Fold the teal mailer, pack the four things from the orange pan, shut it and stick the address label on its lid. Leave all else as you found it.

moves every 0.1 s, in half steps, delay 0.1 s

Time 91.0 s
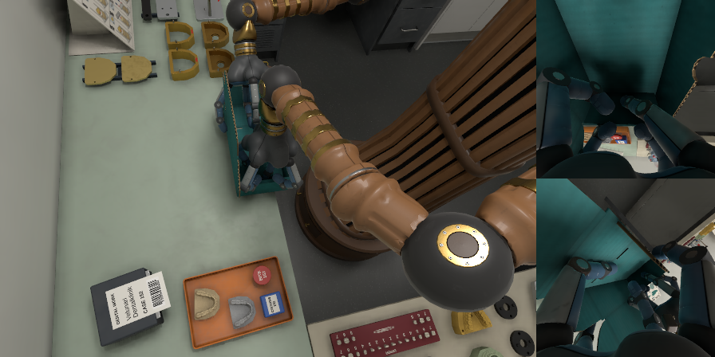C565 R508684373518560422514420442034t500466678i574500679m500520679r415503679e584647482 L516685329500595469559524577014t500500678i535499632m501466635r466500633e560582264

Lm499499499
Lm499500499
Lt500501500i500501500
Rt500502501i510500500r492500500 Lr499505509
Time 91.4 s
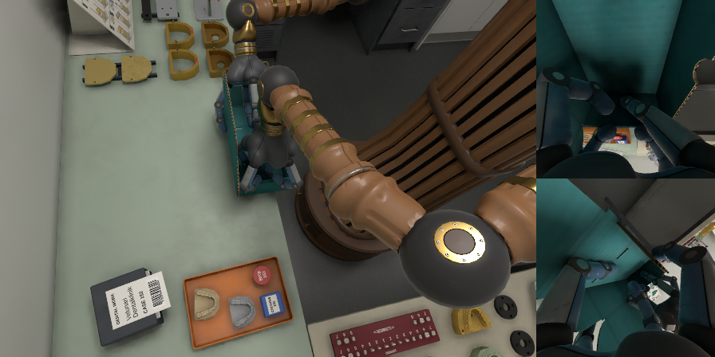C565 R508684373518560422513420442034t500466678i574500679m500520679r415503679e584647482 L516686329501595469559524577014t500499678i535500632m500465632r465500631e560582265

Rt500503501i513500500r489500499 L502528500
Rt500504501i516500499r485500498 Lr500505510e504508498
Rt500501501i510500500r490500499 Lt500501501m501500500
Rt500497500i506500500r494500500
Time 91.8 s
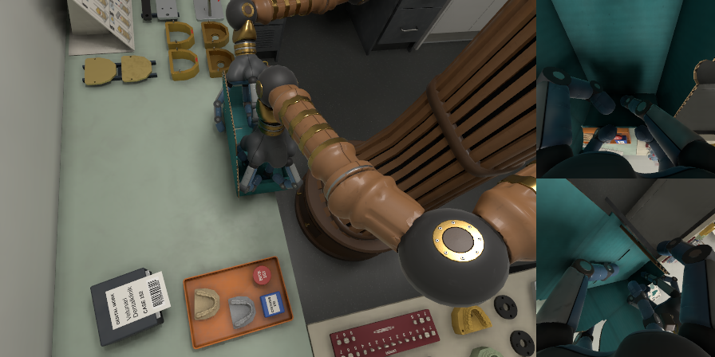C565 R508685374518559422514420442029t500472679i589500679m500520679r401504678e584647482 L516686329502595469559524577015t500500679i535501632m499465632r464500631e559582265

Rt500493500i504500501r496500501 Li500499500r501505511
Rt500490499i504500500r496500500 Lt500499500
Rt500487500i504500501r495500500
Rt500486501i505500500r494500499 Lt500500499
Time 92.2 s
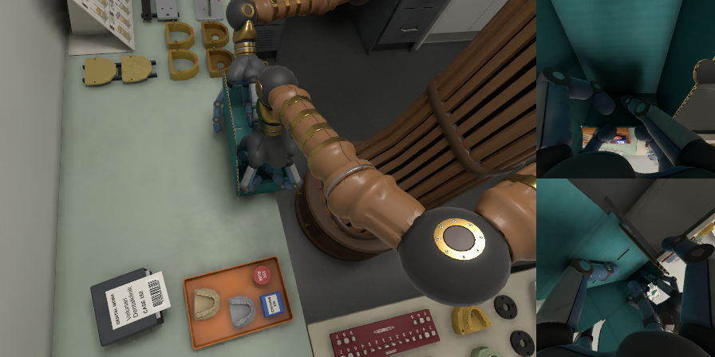C565 R508684373518559422514420442032t500469677i594500679m500520679r396504679e584647482 L516686329502595469559524577016t500500679i535500632m500465631r465500631e560582265

Rt500487503i505500500r494500499 Lt500497498m500501501r500506512
Rt500489505i505500500r494500499 Lt500500499
Rt500492506i505500500r494500499
Rt500496506i505500500r495500499
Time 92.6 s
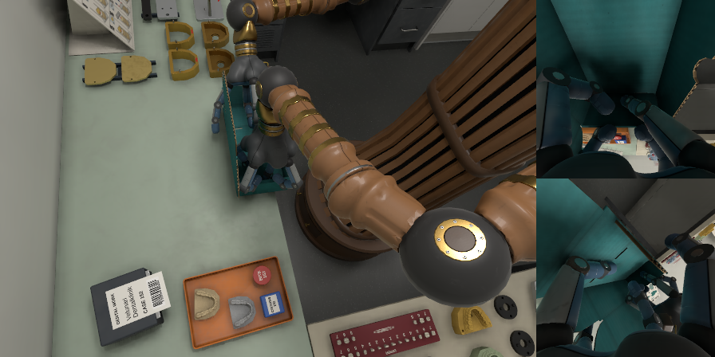C565 R508684373518560422514420442035t500466678i601500679m500520679r388504677e584647482 L516686329502595469559524577015t500501679i535500632m500466632r466500631e559582265

Rt500495505i505500499 Lt500499499r500505512
Rt500493503i505500499 L502518500505500507500t500498499i500501500r500506513
Rt500491501i505500499 L502504500509500507500t500498499
Rt500488500i505500500 L502492500521498509500t500499500
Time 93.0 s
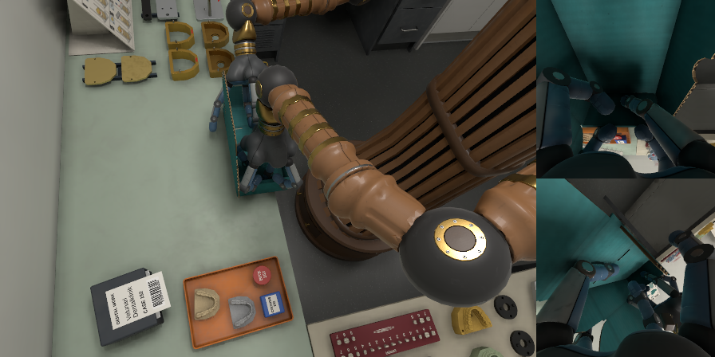C565 R508685374519558421514419443030t500471680i607500679m500520679r384504676e585648482 L516685329502595470559523577014t500500678i535500632m500466632r466500634e560581263

Rt500490498i504500500 L502484498533498510500t500500501r498505510
R502498504t500490498i502500500 L505486495545500511500t500501501r497503508e581516409
R498488514t500491498 L507488493553500512500i500499500m500499500r498502505e602528403
R491484539494502499500t500494500 L507494493555500513500r498500502e615544411
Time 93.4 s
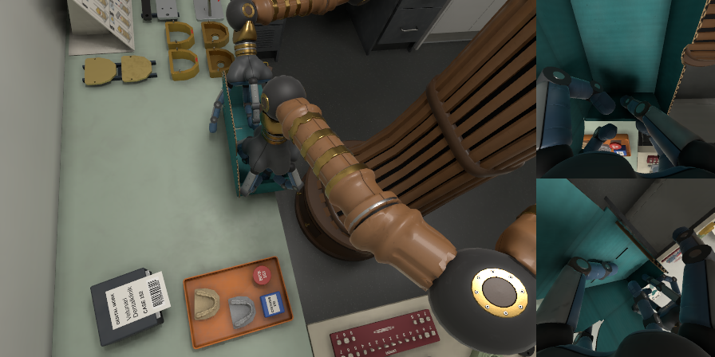C565 R508684374518559422514420442037t500463677i612500678m500520679r384504676e585647483 L516682329497600496558505581014t500500679i535501632m500466632r467506642e576584246

R486484563t500503501 L505498493555500513500r498499500e619556428
R480486582496504500500t500507502i500500499r500498499 L503516494545500511500r498498499e602560454
R477486594498506498500i501500499r500497499 L500540496531498508500r498497499e573558480
R481470590506512497500t500504501 L500548498508498503500r497496501e518532504
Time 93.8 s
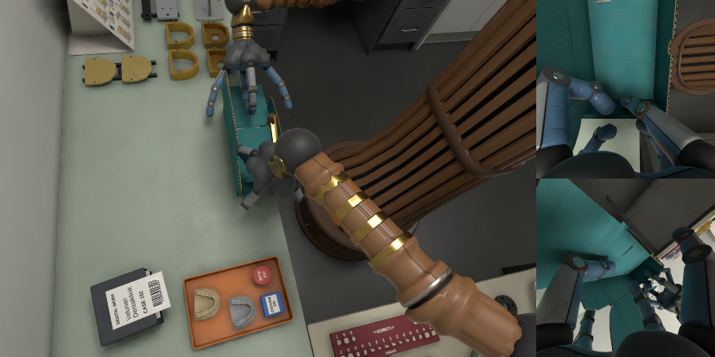C565 R504680388516557420512418444036t500465678i611500678m500520679r385502676e588646489 L516682329490595529558482579015t500500679i535500632m500466632r469506636e596594235

R489448579517520496500 L500546500482500500500r497495501
R499432558525524495500 L502522500470500496500r498497496
R509426541527526493500r500499500 L506508503472500497500r500498495
R509440523521522494500e490474533 L506506499474500497500r500499496
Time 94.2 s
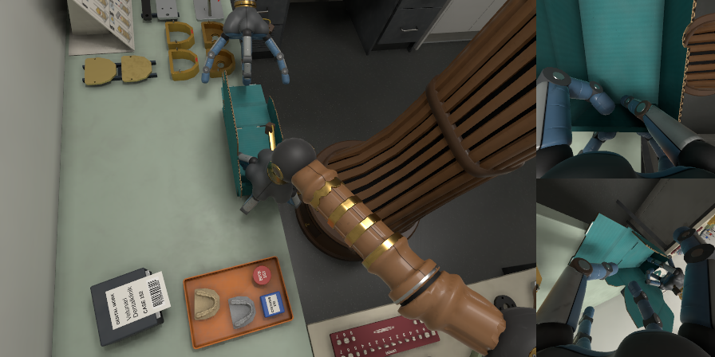C565 R501669404506568427499427432033t500468679i612500677m500520679r384501676e591642498 L516690329492598517558491581015t500500679i535500632m500465632r465501636e587593240

R507462511515514496500 L506510497478500497500r500500498
R504482502 L504510498486500498500r500500498
Lm501503498
R502500498500500500500 Lr501501498
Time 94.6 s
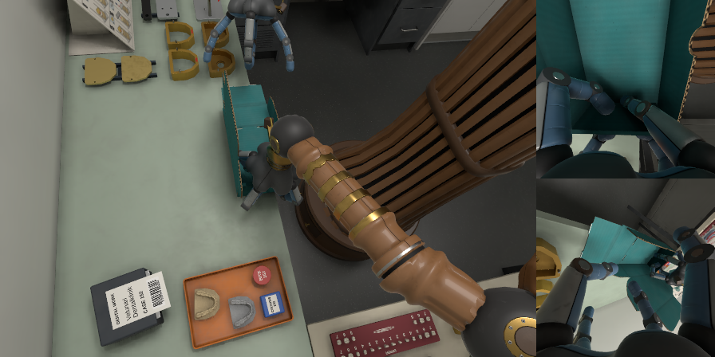C565 R502661407501574433490433426033t500468679i612500677m500520679r384500676e590639501 L517690328493600505558500582017t500500678i535500632m499463633r465499633e582591244

R502500498 Lr502501498
Lm502504497r502501498
Rt500507500i492501504m500501501r508500505
Rt500525498i473502510m500499502r530501512 Lm502505497r502501497
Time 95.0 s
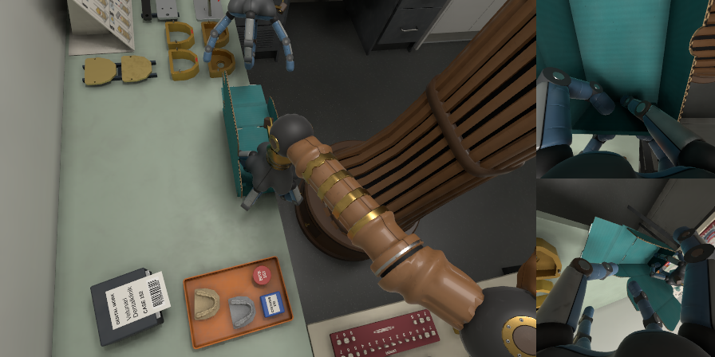C565 R502661407501574433490433426031t500470679i611500678m500520680r386500677e590639501 L517690328493600506558499582017t500500678i535500632m499463633r465499633e582591244

Rt500547488i447504513m500506507r557503515 Lt500501501m502505496
Rt500548482i438504509m500507507r564503510 Lm503505496
Ri446503502m500509506r555502502 Lm503505496
Rt500514491 Lt500502501m503506495r502501499
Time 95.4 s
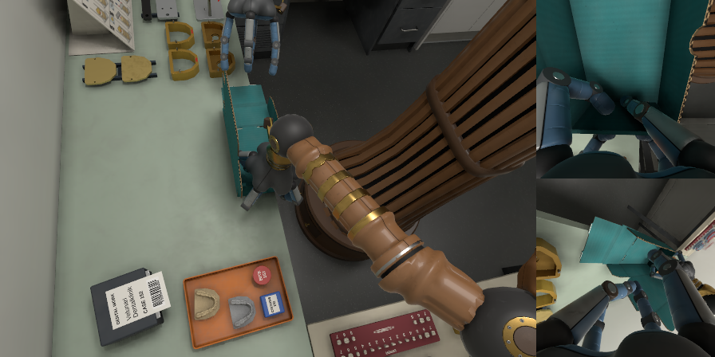C565 R502662407501574433490433426000t500522665i548505691m500530688r452503692e590639501 L517690328493600506557499582016t500499679i535500632m499464633r465500631e582591244

Ri490501499m500498500r510501499
Rt500501499i497500498m500494497r503500498 Lt500503501
Rt500496504i489498486m500492485r506499487 Lr502501499
Rt500485510i494496464m500494464r509497465 Lt500502500m504506495
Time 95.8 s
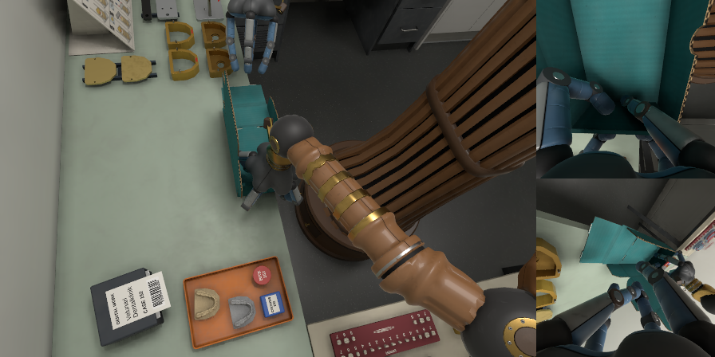C565 R502662407501574433490433426000t500525663i525504681m500529682r473503681e590639501 L517690328493600506557499582016t500501679i535500632m499465633r465500631e582591244

Rt500479514i503495451m500504454r499497453
Rt500474517i509497463m500502458r491498460 Lm504506494r502501500
Rt500471519i509499483m501495469 Lt500501500
Rt500490505i506500497m501502490 Lt500502502
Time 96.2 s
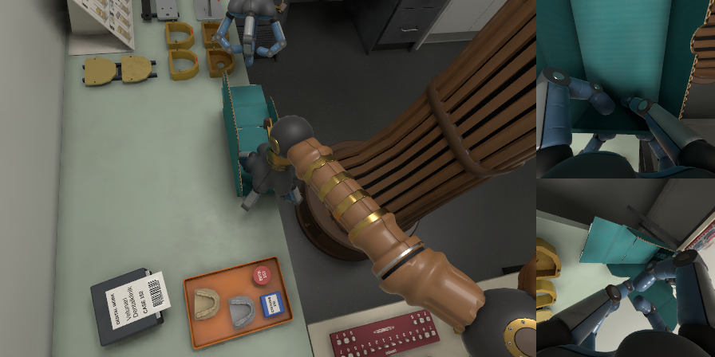C565 R502662407501574433490433426012t500502678i532500637m500533638r468500634e590639501 L517690328493600506557499582016t500501678i535500632m500465632r466500631e582591244

Rt500497501i504500496m500503496r497500497 Lt500503502
Ri502500495m500501495 Lt500502502
R510508499498508496500t500499501 L504510500t500501501
R524522499497518492500 Lm504505495
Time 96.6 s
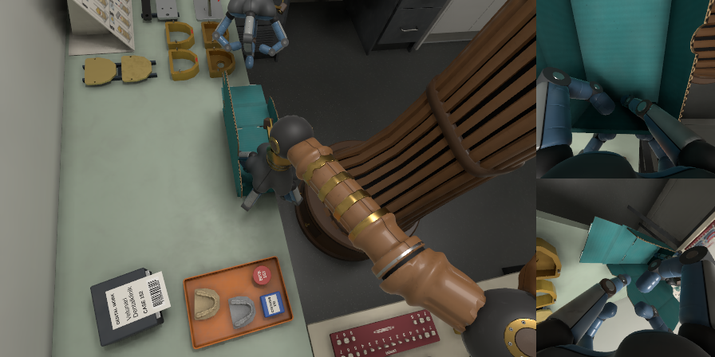C565 R503662407500574433488433427015t500500679i534500632m500535633r466500632e592640500 L517690328493600506557499582015t500500679i535500632m499466632r466500632e582591243

R538534501496528485500e565536478 Lr501500500
R548542500494536479500e577524495 Lt500501501
R552548500495540477500e580506518
R554552500495542477500e579492532
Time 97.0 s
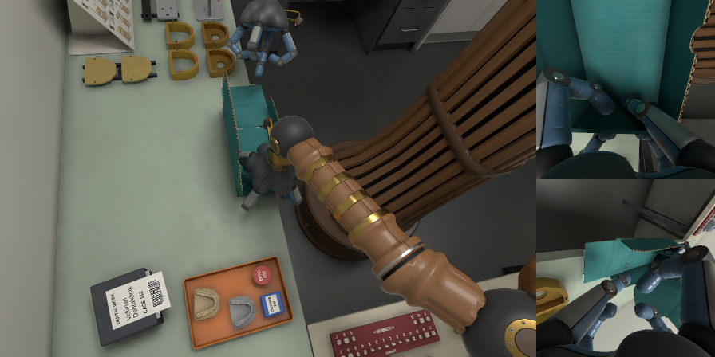C565 R512671407492572431460434436015t500500679i534500632m500535633r466500632e609646499 L517690328493600506557499582015t500500679i535500632m499465632r466500632e582591244

R557552495495542477500e571480545 Lt500503501m505505495
R556550485495542477500e547456566 Lt500501500
R547536461496530483500e498446570 Lt500502501
R530518431497512492500e448456550 Lr500500501
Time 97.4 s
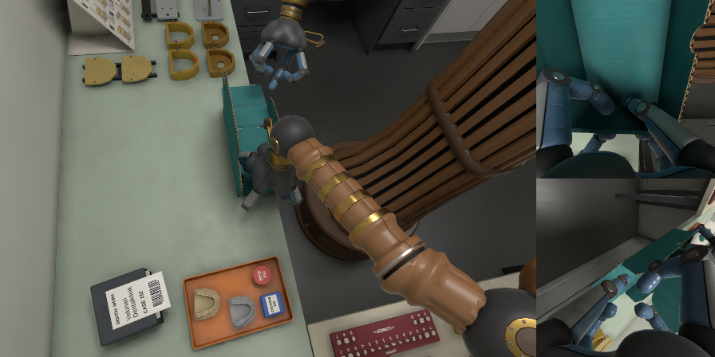C565 R523682402482571432434440455015t500500679i534500632m500535632r466500632e619638512 L517690328493600506557499582015t500500679i535500632m500465632r466500632e582591244

R496504433498494500500e417474518
R459496457499482506500e410488495
R442494467499472512500 Lt500501500
R442492461498464516500 Lr500501500
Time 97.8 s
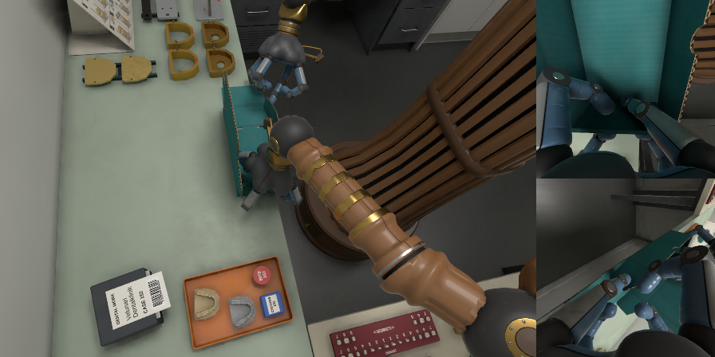C565 R517682391488570429441438448016t500500679i534500632m500535632r466500632e601634513 L517690328493600506557499582015t500500679i535500632m500465632r466500632e582591244

R456490446498462516500e412504459
R473490436496462516500e425510451
R493492437498460518500t500501499
R509494445501458522500 Lm505504495
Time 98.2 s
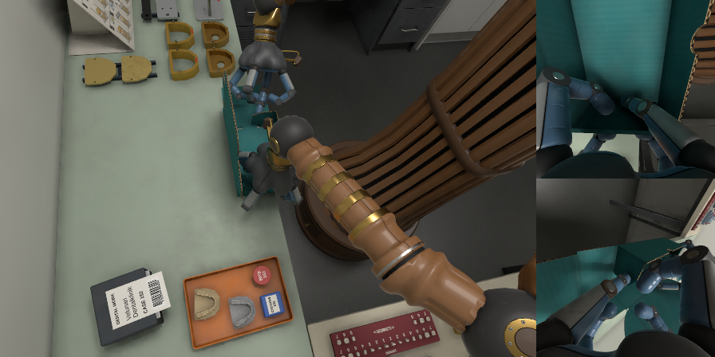C565 R511680377504568427471431434016t500500679i534500632m500535632r466500632e582633505 L517690328493600506557499582016t500501679i535500632m500466632r466500632e582591243

R517494458503458523500t500501499
R520494470503458523500 Lr499500500
R521496478505456525500 Lm506504495
R520496482507456525500 Lt500500501
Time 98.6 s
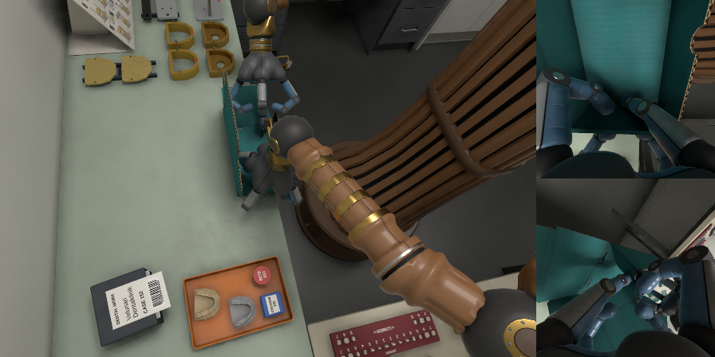C565 R515680371514572432503431428015t500500678i534500632m500535632r466500632e570628501 L517690328493600506557499582016t500500678i535500632m500465632r465500632e582591243

R522494486505456523500
R524496489505456523500 Lm506505495
R523496493504464519500e459472491 Lt500502501r501500500
R519496494502472514500 Lt500499499
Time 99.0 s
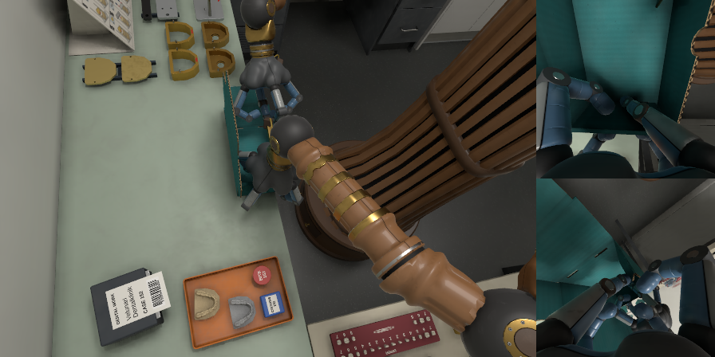C565 R520679369521578441537437432015t500500678i534500632m500535632r466500632e560622499 L517690328493600506557499582015t500499679i535500632m500465632r465500632e582591244

R506486501501484508500 Lr501500499
R493474507502494502500 Lt500502501
R477464521500498502500
R463460536498500504500 Lm505506495
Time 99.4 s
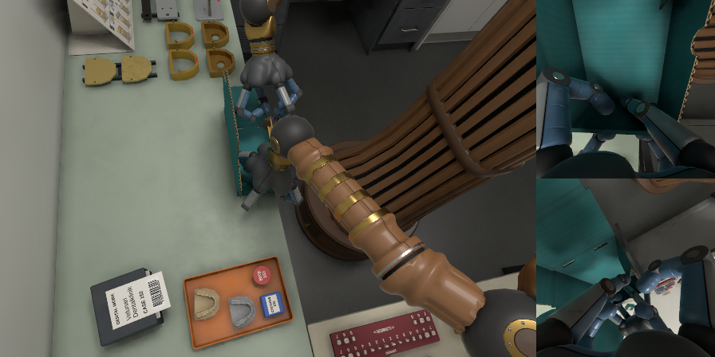C565 R518674371522579443546440435015t500500678i534500632m500535632r466500632e557618500 L517690328493600506557499582015t500500679i535500632m500465632r466500632e582591243

R449474554493500507500
R441498572491498511500
R434510579488498515500e530498532
R432512581488498515500
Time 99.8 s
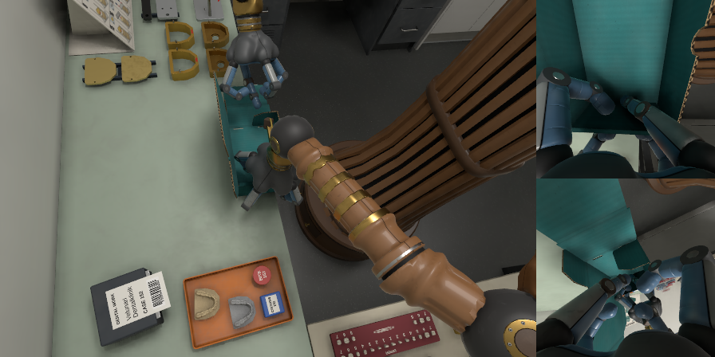C565 R505672385517577438552440439015t500500678i534500632m500535632r466500632e562617508 L517690328493600506557499582015t500500679i535500632m500465632r466500632e582591243

R429514574490498515500
R428520564490498515500 Lr501501500
R424530533488500517500e498514484
R420542495488500517500 Lm505506496
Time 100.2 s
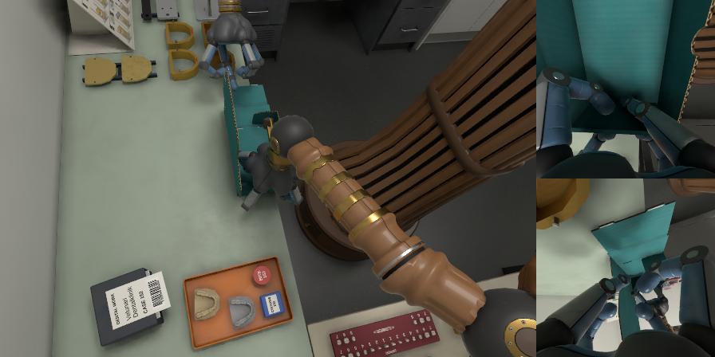C565 R488677398509572431560441446015t500500678i534500632m500535632r466500632e566619509 L517690328493600506557499582015t500500679i535500632m500465632r466500632e582591243

R442538459492500513500
R478526435497500508500 Lt500502500
R499514439
R507504457e486504482
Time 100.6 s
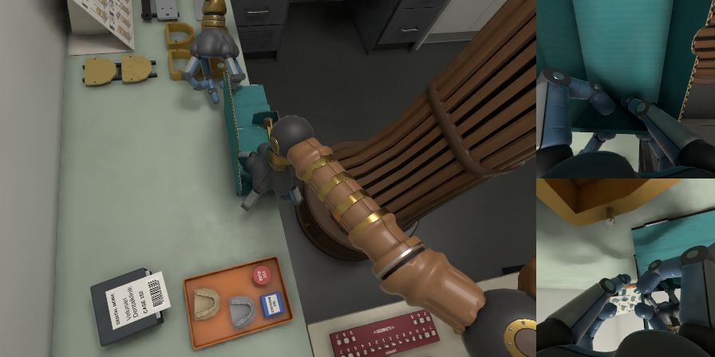C565 R480683387506570428564442449015t500500678i534500632m500535632r466500632e561623499 L517690328493600506557499582016t500501679i535500632m500466632r466500632e582591243

R507500477500502502500e491500493
R505498491
hold
hold
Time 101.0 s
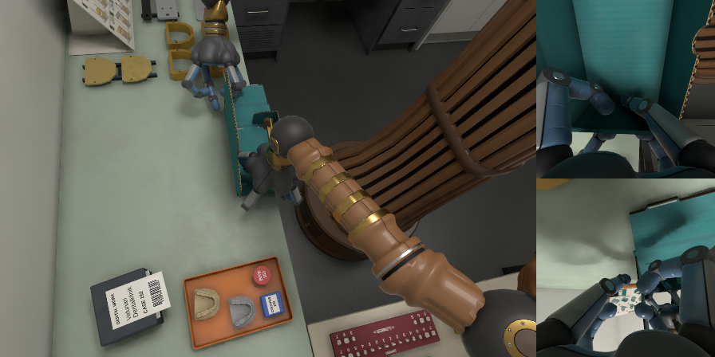C565 R481683385505570428564443448015t500500678i534500632m500535632r466500632e560623499 L517690328493600506557499582016t500501678i535500632m500466632r466500632e582591243

Lm505505496
hold
R506498501 Lt500500501r500499500
R519498506500504498500 Lm505504496
R533498510499514494500
R543494507499526488500
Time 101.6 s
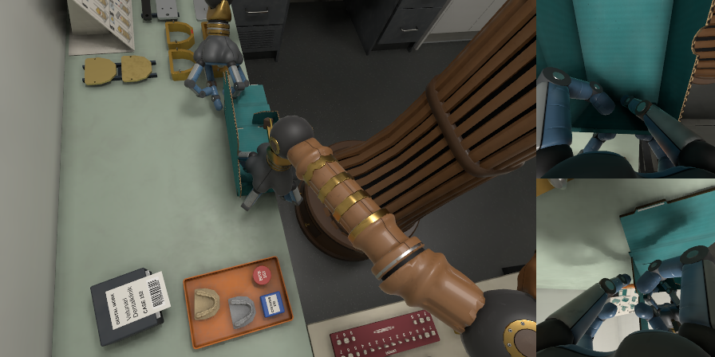C565 R484683386503569428560441446015t500500678i534500632m500535632r466500632e565625501 L517690328493600506557499582015t500500679i535500632m500465632r466500632e582591243

R552492502498536480500
R553494494497540475500 Lr500501500
R548494484497540473500e549524508
R544494473495540475500t500501500e540524499
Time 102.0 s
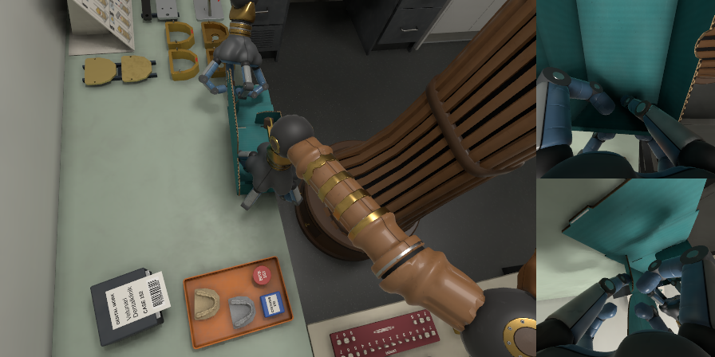C565 R496682385491568428526431432017t500499679i534500632m500535632r466500632e578630506 L517690328493600506557499582015t500500679i535500632m501466632r466499632e582591244

R538494464495540475500e540532487 Lm504504496r500502500
R531494457493540475500t500502499 Li500501500
R522494454491540477500
R510496451488540478500t500503499 Lm503504496
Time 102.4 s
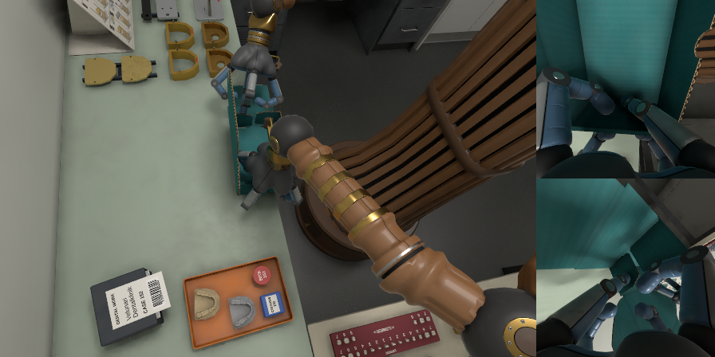C565 R501681377482567428495426433016t500499679i534500632m500535632r466500632e588639501 L517690328493600506557499582015t500500679i535500632m501466632r465499632e582591244

R498500449484540482500
R488506452477538493500t500502499 Li500499500
R478508461475534503500 Lr501502500
R477506475480524512500
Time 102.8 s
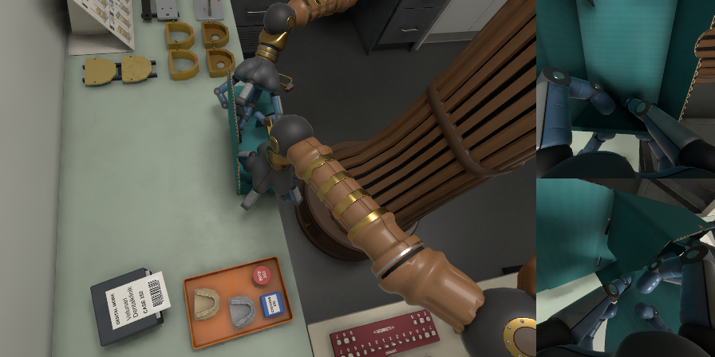C565 R498681367466557425473418450014t500501679i534500632m500535632r466500632e600650488 L517690328493600506557499582015t500500679i535500632m501466632r465500632e582591244

R483502488488514515500 Lm503504496
R498488502
R512472516500502504500t500500499
R523456527502502500500e508484535
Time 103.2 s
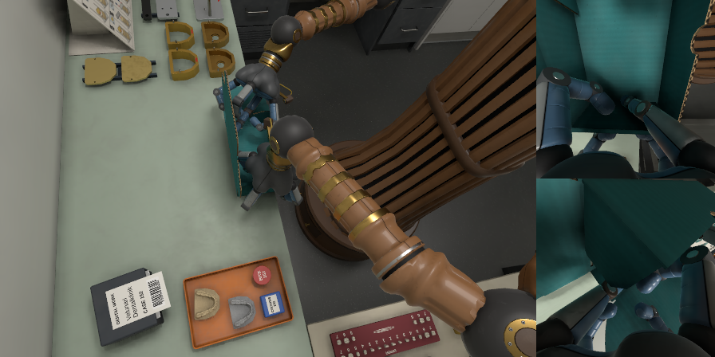C565 R496678367458550424475413457014t500501678i534500632m500535632r466499632e606652487 L517690328493600506557499582015t500500679i535500632m500465632r466501632e582591244

R534452538504506497500e501468561
R541466559509516491500e505458579 Lr500501499
R547484576512524487500t500500501e512452584
R548490584512526485500e514448582
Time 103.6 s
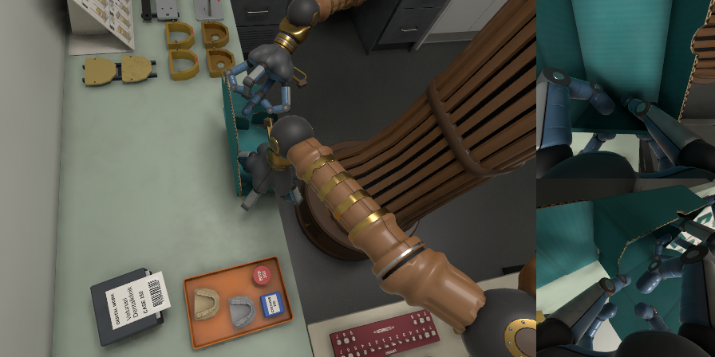C565 R505671379452557433465418455015t500500678i534500632m500535632r466500632e609643503 L517690328493600506557499582015t500500679i535500632m500465632r465501632e582591244

R548496586514526484500e511444578
R551506583514528484500e508442569 Lr501500500
R551520577514532486500e507448559 Lm504504497
R551546562514532488500e509462541 Lt500500501
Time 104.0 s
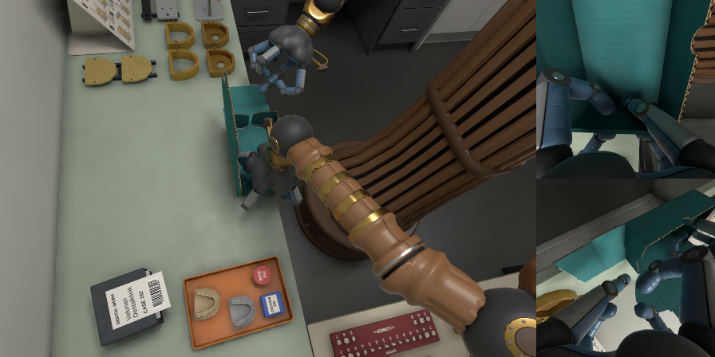C565 R515673398446568450446427458015t500500679i534500632m500535632r466500632e613632518 L517690328493600506557499582015t500500679i535500632m500465632r465501632e582591244

R549568548511530491500e507474525
R546578536511530493500e498486514 Lt500502501
R537582529511526495500e483492506 Lt500496498
R514578514506516497500e460492501 Lt500499499
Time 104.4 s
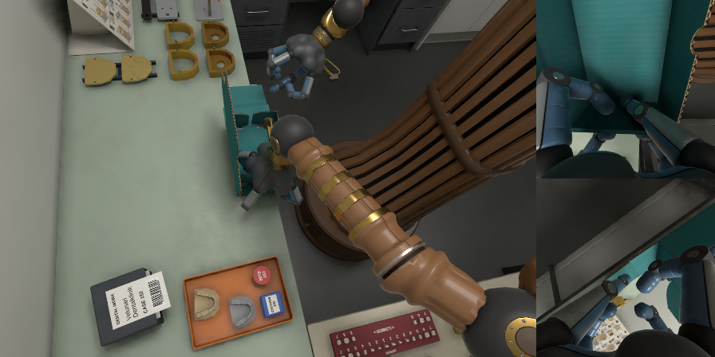C565 R524689407440573468435432467015t500500679i534500632m500535632r466500632e614628522 L517690328493600506557499582015t500500679i535500632m500465632r465500632e582591244

R490564503504508498500e434486500 Lt500498499r501500499
R464534496e426488495 Lt500498498
R453510492e441496491 Lt500502501
R461500491 Lt500502500
